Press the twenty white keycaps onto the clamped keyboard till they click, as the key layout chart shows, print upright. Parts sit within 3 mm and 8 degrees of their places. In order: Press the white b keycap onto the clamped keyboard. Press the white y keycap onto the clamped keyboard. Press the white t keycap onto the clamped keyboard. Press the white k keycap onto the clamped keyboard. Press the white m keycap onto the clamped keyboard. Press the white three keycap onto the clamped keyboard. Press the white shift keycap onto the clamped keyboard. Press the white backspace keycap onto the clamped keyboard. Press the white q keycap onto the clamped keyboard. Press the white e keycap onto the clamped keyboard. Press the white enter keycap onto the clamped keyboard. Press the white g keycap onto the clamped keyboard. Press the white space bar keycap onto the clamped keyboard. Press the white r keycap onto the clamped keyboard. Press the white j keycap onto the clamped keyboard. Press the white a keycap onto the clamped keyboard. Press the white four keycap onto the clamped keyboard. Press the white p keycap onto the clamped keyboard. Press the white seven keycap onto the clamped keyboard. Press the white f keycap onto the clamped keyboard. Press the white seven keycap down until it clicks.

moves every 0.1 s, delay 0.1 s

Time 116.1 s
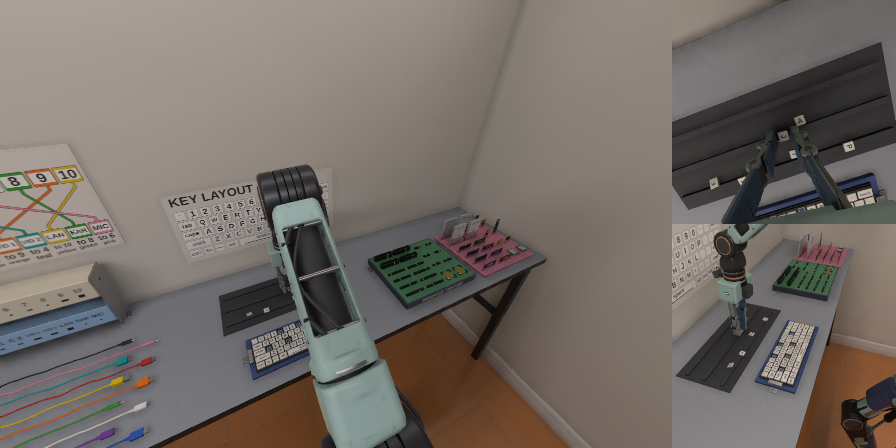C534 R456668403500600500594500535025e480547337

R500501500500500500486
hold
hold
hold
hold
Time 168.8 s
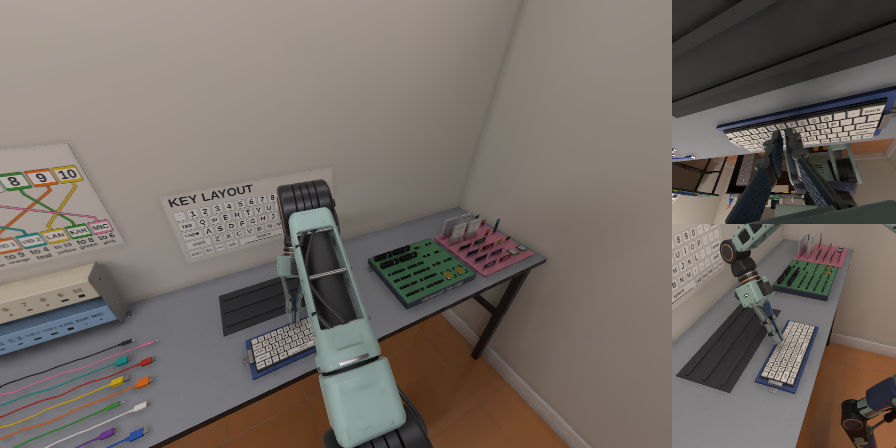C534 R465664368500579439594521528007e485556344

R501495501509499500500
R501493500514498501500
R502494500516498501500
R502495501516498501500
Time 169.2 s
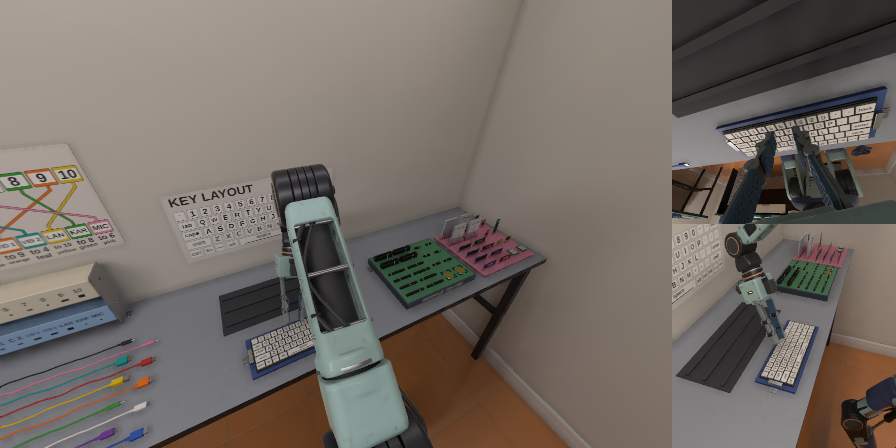C534 R466662369501588452593517533030e484547339

R501496500516498501500
R502497500517498500500
R502498500517498500500
R502500501516498501500
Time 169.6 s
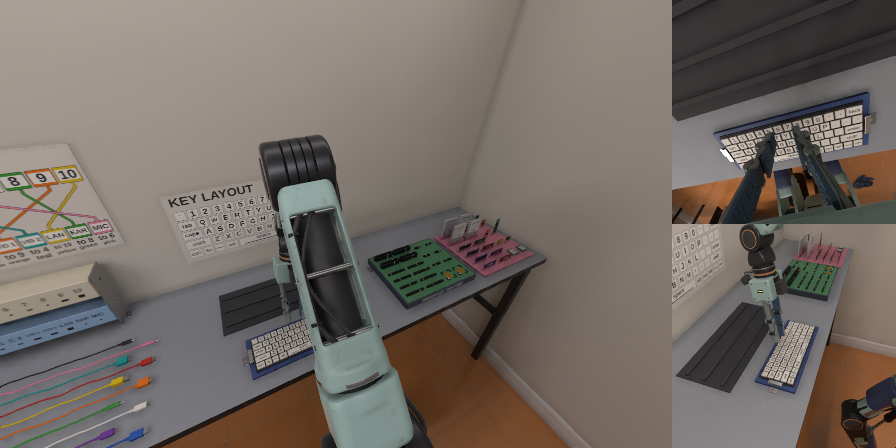C534 R467660369501597475592509539030e485533328

R502502501516498501500
R501502500513498500500
R501502499510499500500
R501502500505499500500
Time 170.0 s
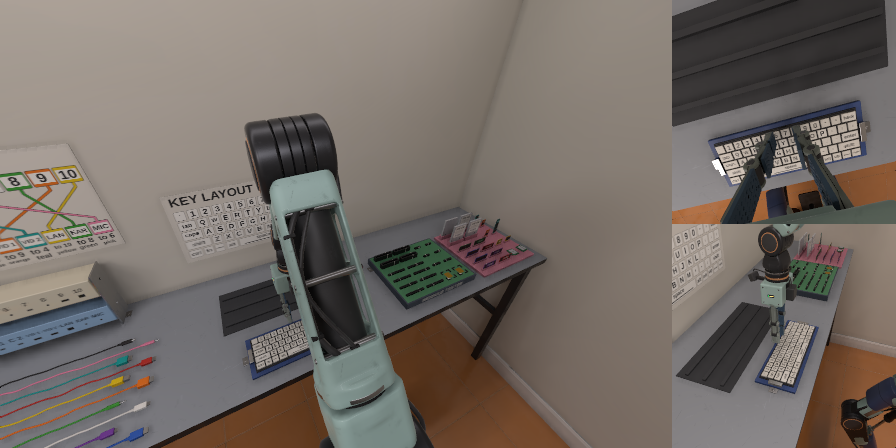C534 R467661369500600497590501543030e485525319

hold
hold
hold
R501504498500500500478
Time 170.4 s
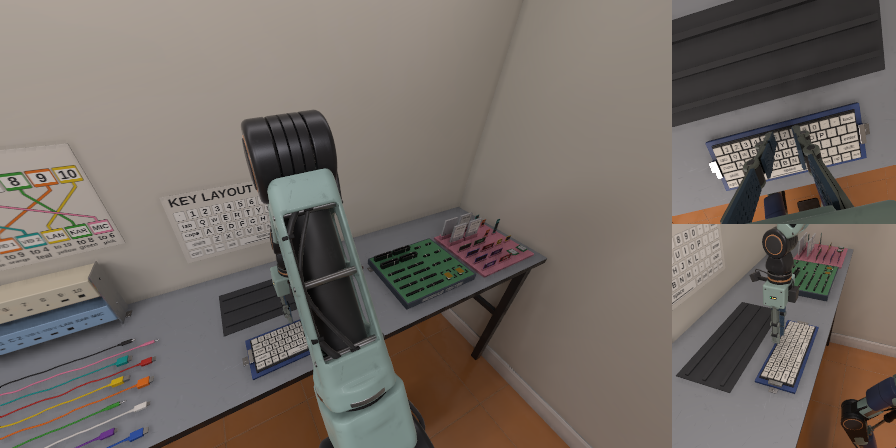C534 R468661369500600500590500543030e485524317

R501509496
R501511495
R502511496
R502514498
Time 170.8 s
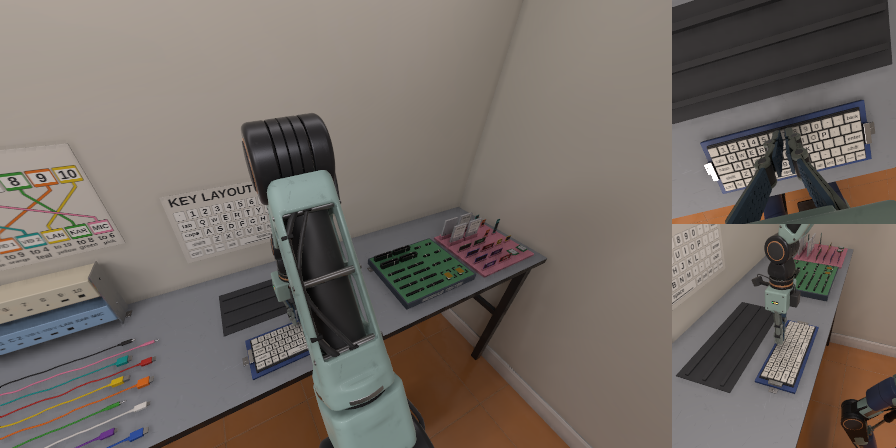C534 R468665367500600500590500543006e484525318

R501516499
R500511499
hold
hold
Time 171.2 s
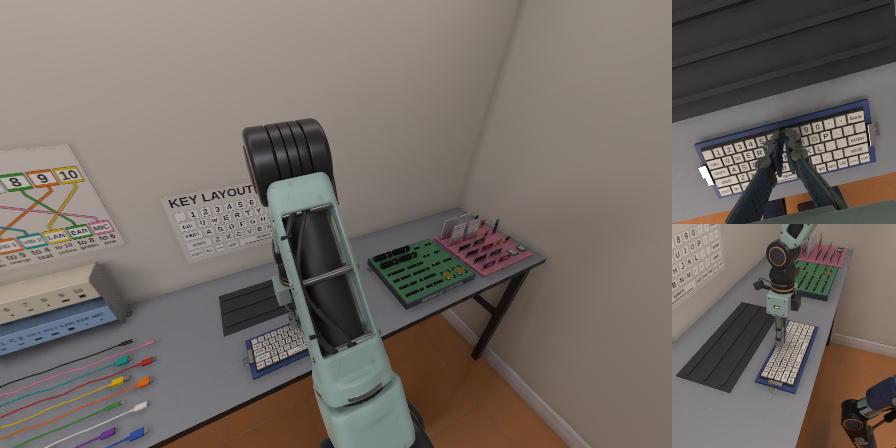C534 R468668368500600500590500543006e483526321

R500494499
R499478498500500500540
R495463491500500500540
R491459482500500500540
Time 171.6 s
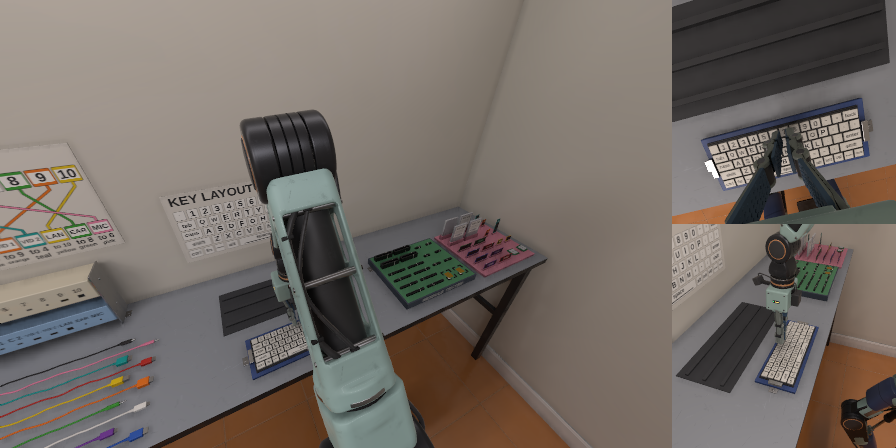C534 R468661366500600500590500543013e485523316

R488460479500500500540
R490465479500501500528
R494478487
R498494496499500500500
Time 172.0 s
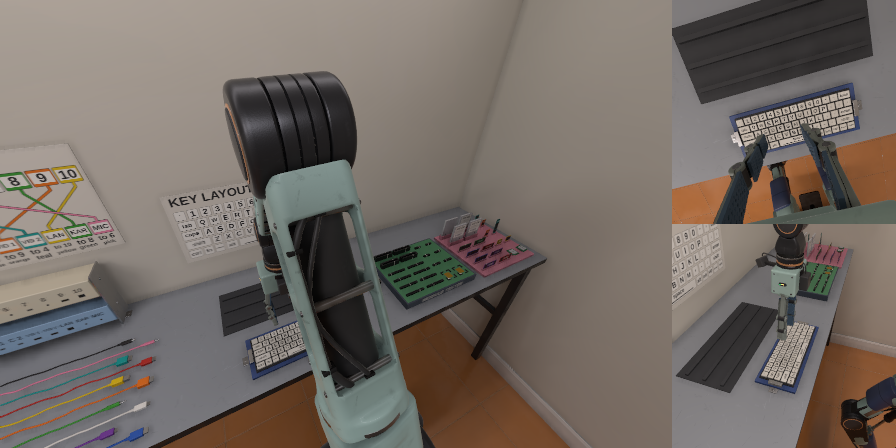C534 R464645357500600501590500543060e488514302

hold
hold
hold
hold
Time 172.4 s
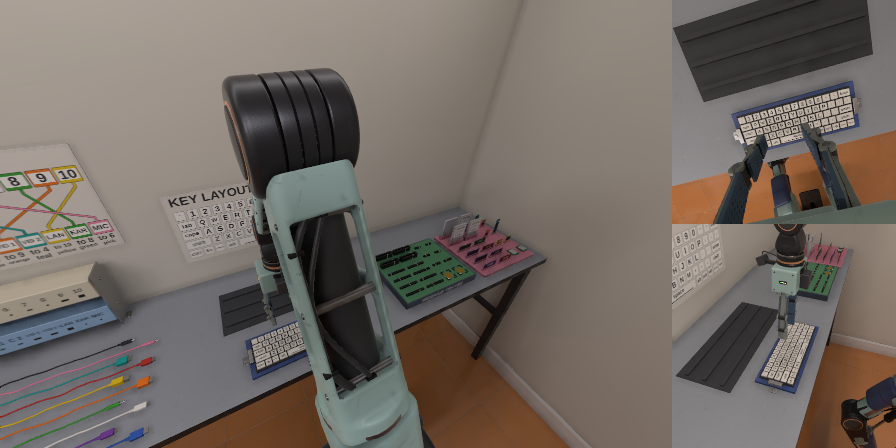C534 R464645357500600500590500543060e489513301

hold
hold
hold
hold
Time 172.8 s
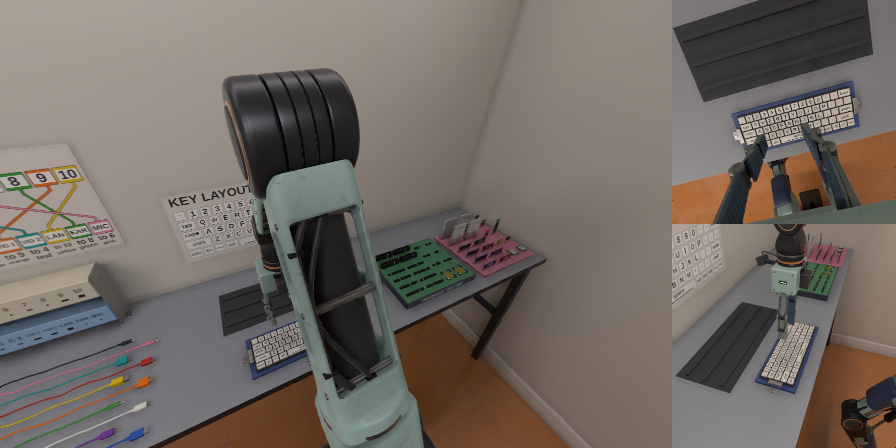C534 R464645357500600500590500543060e489513301

hold
hold
hold
hold
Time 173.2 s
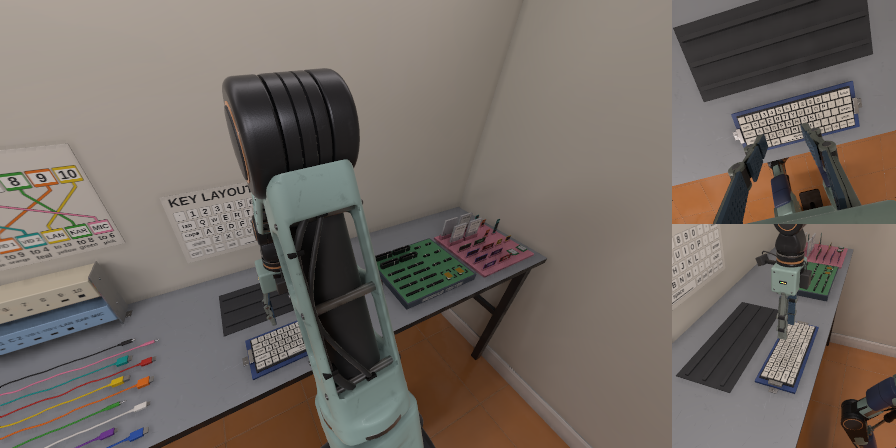C534 R464645357500600500590500543060e489513301

done
